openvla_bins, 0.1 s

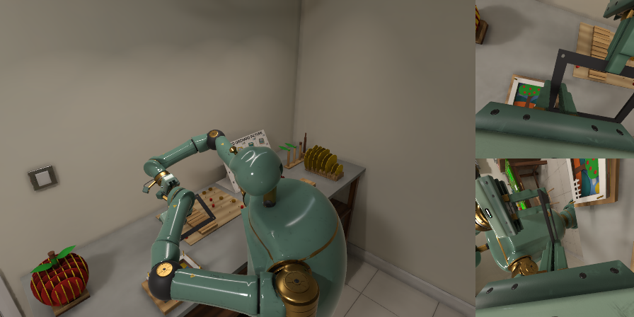R -234 186 1181, 61 73 -31, -31 58 75, 2. L -253 259 1108, -31 58 75, 72 -37 59, 17. Base. Camera 952, -2 -90 -44

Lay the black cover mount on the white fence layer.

128 128 128 128 128 128 43 128 128 128 128 128 128 0 128 128 128
